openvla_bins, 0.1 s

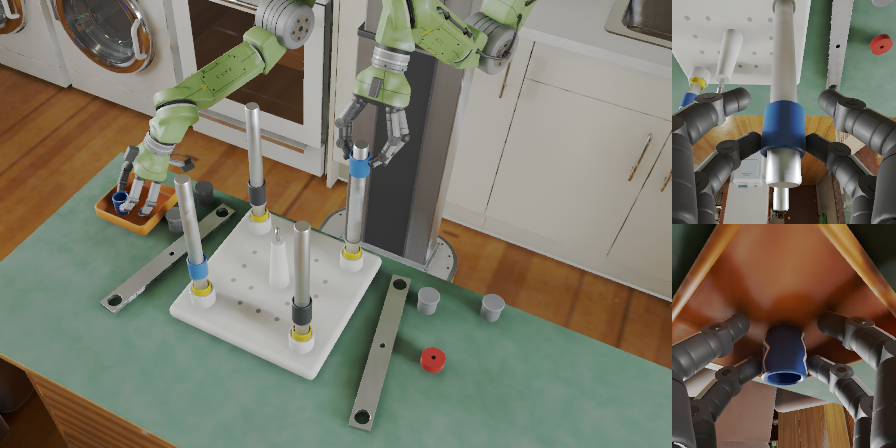R -438 -53 1454, -51 69 52, 32 71 -63, 47, tips 18 -31 146, 18 31 147, -18 25 147, -18 -25 147. L 49 -120 1166, -24 91 33, 90 34 -28, 46, tips 19 31 147, 18 -31 147, -18 -23 147, -18 23 146. Base. Camera 1081, 4 -68 -74

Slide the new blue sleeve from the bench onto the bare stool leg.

128 128 128 128 128 128 108 128 127 128 128 129 128 128 129 128 128 128 128 127 138 140 128 128 128 93 128 128 128 128 128 128 128 128 128 128 128 128 128 128 128
